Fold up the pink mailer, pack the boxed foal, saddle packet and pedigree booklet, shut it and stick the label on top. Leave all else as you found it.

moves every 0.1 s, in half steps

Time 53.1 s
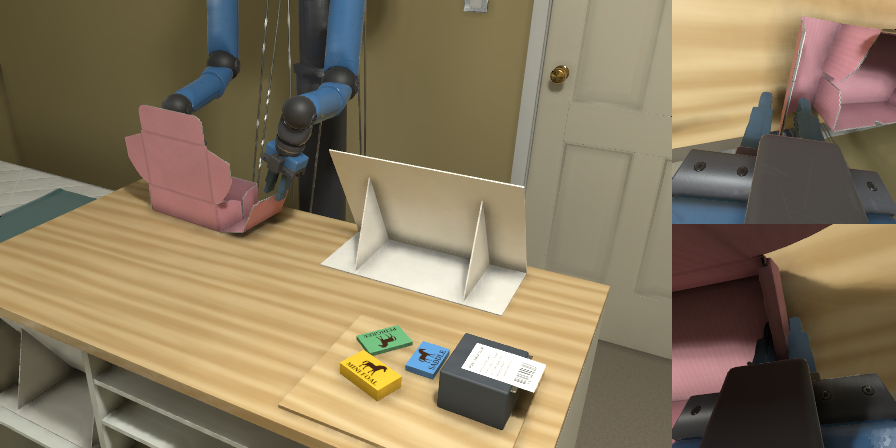C526 R387679660485597478417500555013e416611750 L463660615471594520423465553026e503608679

L513454494
L530470489499496499500
L542496487499494499500
L530506492
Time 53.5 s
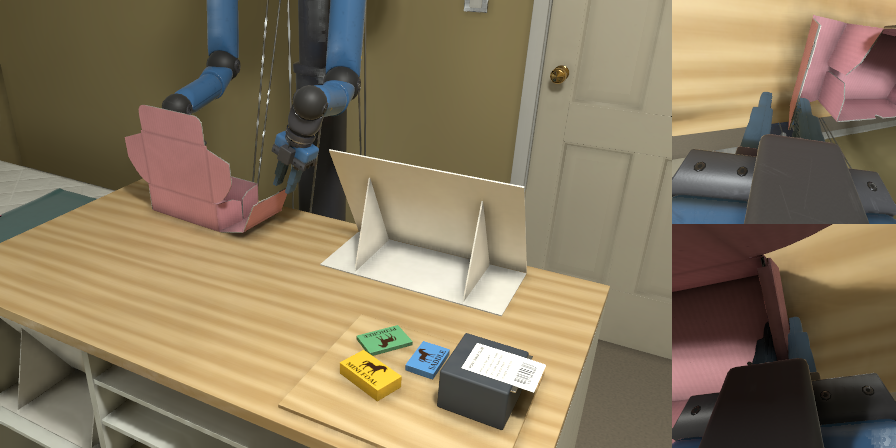C526 R387679660485597478417500555013e416611750 L470655612471594518421466551026e505608679

hold
hold
hold
hold
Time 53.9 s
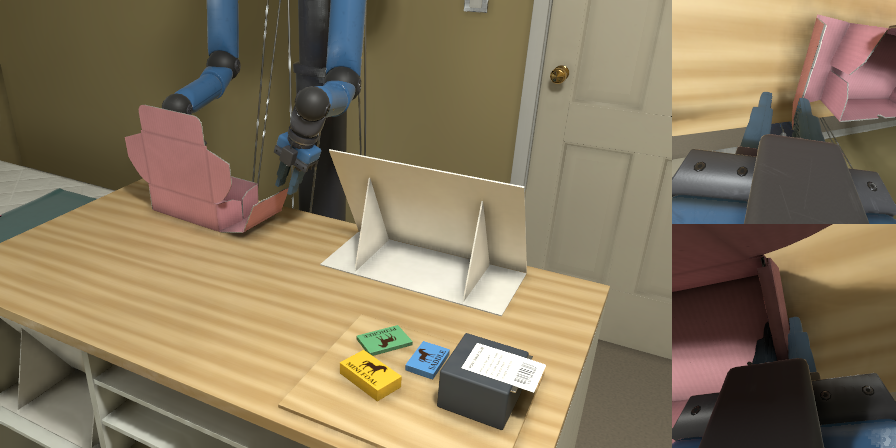C526 R387679660485596478417500555013e416611750 L470655612471594518421466551026e505608679

L492540491503502503474
L485582486505506506500
L473592500505504509500
L461588519505500512500
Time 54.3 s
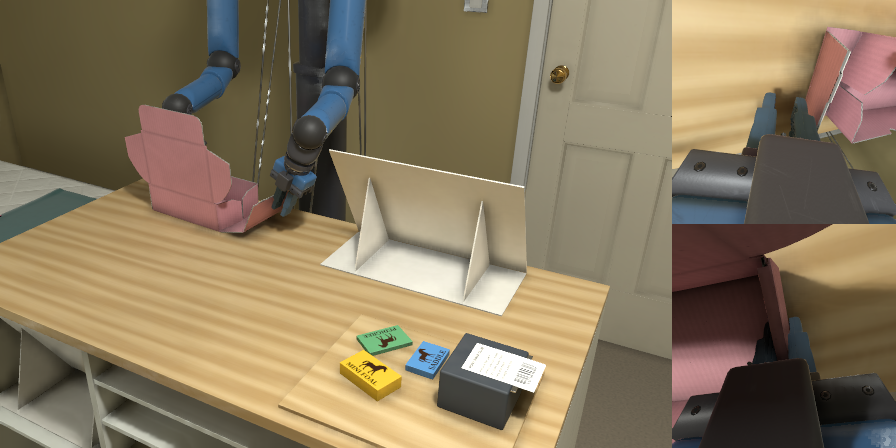C526 R387679661485596478417500555013e416611750 L465672612467591523424459551012e504607675

L451580533505500512500
L447564537506500510500
L454532530509500513500
L465502523512500519500
